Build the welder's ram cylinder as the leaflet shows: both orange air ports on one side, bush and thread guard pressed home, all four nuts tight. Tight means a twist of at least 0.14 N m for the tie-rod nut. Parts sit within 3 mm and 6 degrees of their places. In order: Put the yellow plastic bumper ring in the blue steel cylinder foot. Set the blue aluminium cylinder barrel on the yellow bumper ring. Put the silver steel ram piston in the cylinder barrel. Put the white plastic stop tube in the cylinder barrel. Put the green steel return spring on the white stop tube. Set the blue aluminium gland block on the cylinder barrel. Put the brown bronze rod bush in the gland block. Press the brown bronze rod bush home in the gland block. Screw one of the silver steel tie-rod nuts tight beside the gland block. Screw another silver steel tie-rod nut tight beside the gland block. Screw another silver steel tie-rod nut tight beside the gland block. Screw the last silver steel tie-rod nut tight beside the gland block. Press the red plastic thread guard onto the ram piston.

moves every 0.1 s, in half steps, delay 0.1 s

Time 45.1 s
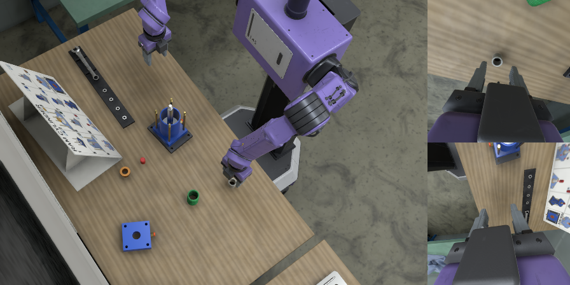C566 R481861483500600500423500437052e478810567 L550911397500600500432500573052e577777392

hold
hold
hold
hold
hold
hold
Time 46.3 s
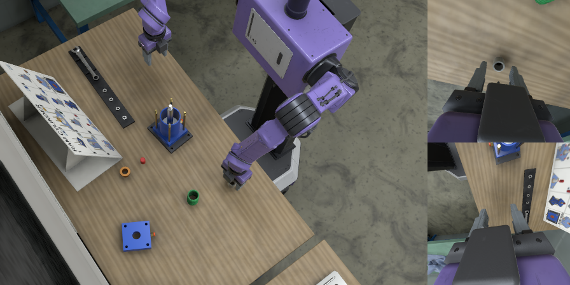C566 R481861483500600500423500437052e478810567 L550917397501600500432501573052e572782393

L500514500500500502500
hold
hold
hold
L500500500500500500460
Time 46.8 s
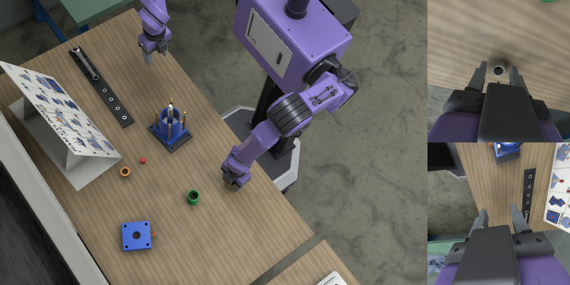C566 R481861483500600500423500437052e478810567 L550919397500600500432500573052e570783395

L500500500500500500460
L500500500500500500460
L500500500500500500490
L500500500500500500490
L500500500500500500490
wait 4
L500476502
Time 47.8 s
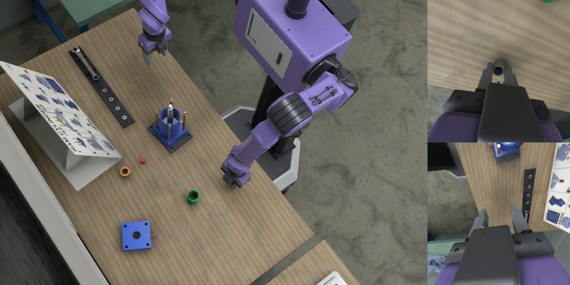C566 R481861483500600500423500437052e478810567 L550919397500600500432500573028e570783394

L496452504
L485420513
L470404526e571444490
L447400545e556450501
L426404562
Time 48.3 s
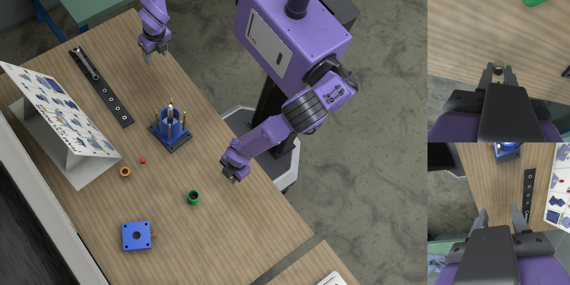C566 R481861483500600500423500437052e478810567 L546905400499600499432500573028e580773393

L412410573
L405414579
L403416583e486482535
L403418583e482488535
L405418583e476492537
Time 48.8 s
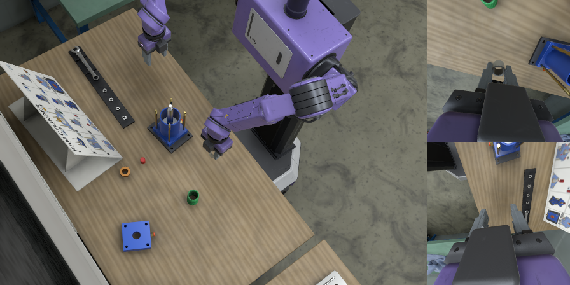C566 R480861483500600500423500437052e478810567 L528887416500600499432501573028e579768400

L405416581e474492541
L405416581e469494544
L403416581e465498546
L405418581e461502550
L407422579e459508552
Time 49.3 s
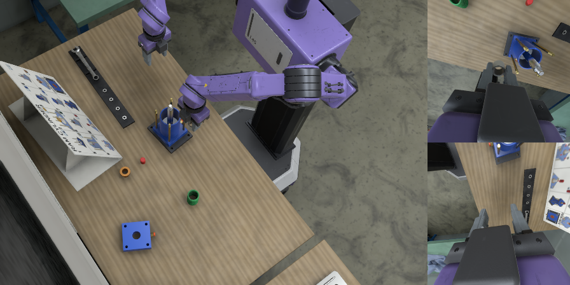C566 R480861483500600500423500437052e478810567 L508870433500600499432501573028e573767410

L418440571e457514548
L430464560
L451498543
L470522526
L485526511
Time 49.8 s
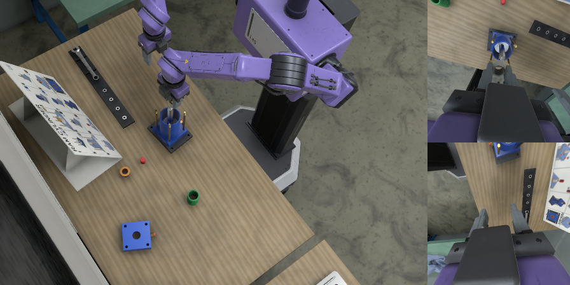C566 R480861483500600500423500437052e478810567 L495864445500600500432501573028e565771418

hold
hold
hold
hold
hold
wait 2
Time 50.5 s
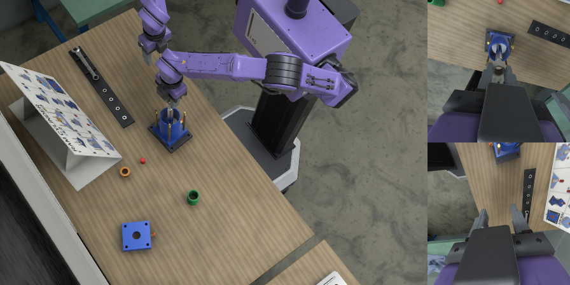C566 R481861483500600500423500437052e478810567 L494866445500600500432500573028e564772419

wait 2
L500502500
L500508500
L500512498
L500514498
L500514498
L500514500
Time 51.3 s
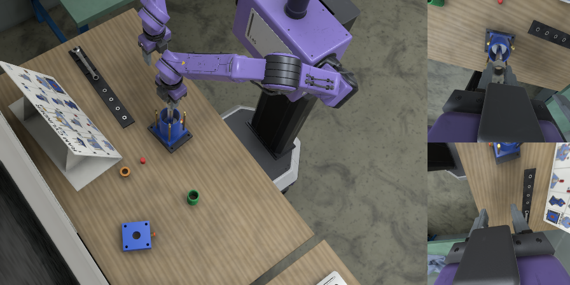C566 R480861483500600500423500437052e478810567 L494868445500600500432500573028e563772419

L500514500
L500512500
L500512500
L500512500
L500514500
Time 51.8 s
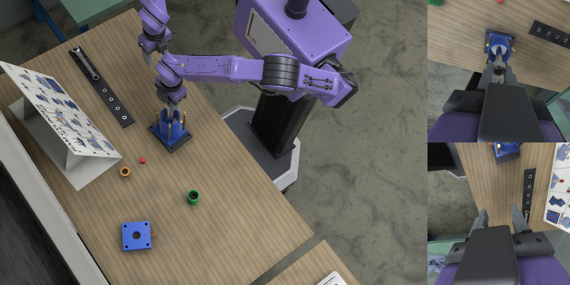C566 R481861483500600500423500437052e478810567 L494870445500600500432500573028e562773419

L500514500
L500514500
L500512500
L500512500
L500512500
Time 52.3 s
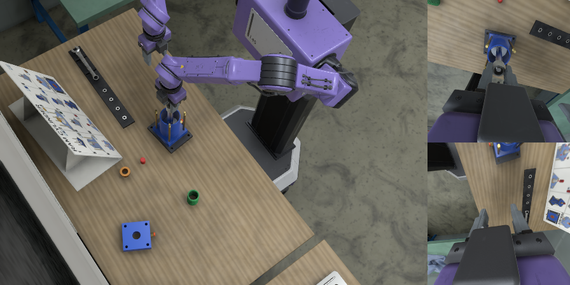C566 R480861483500600500423500437052e478810567 L494873445500600500432500573028e561775419

L500512500
hold
hold
L502500500
hold
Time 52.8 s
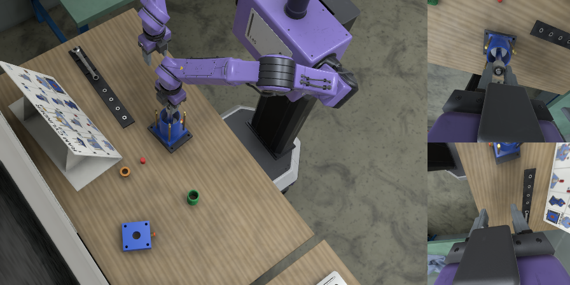C566 R480861483500600500423500437052e478810567 L494875445500600500432500573028e561775419

hold
L500518500
L500536500
L500560500e478532497
L500572500
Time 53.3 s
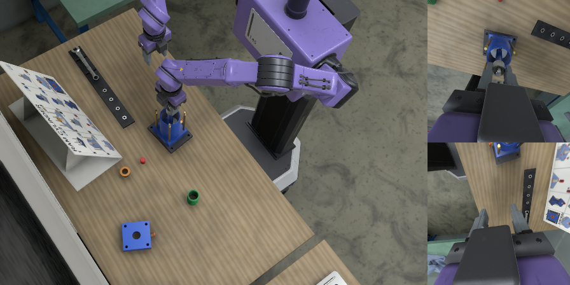C566 R481861483500600500423500437052e478810567 L494880445500600500432500573028e559777420

L500572500
L500564500
L502548500
L502534500
hold
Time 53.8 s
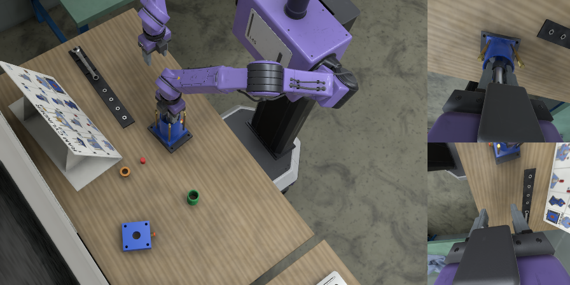C566 R480861483500600500423500437052e478810567 L494892445500600500432500573028e555784420

hold
hold
hold
L500500500500500500510
L500500500500500500505
hold
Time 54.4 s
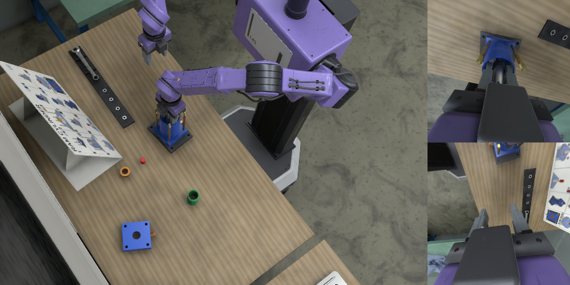C566 R480861483500600500423500437052e478810567 L494893445500600500432500573034e554784420

hold
hold
hold
L500474500
L500446500
L500410500
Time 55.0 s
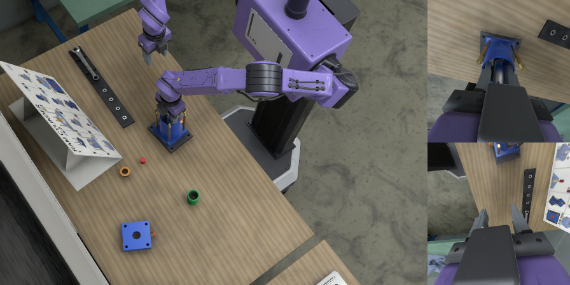C566 R480861483500600500423500437052e478810567 L494891445500600500432500573033e555782420

L502390498e539448488
L504382494
L507390484500500498505
L514424463
L524466435500500498508
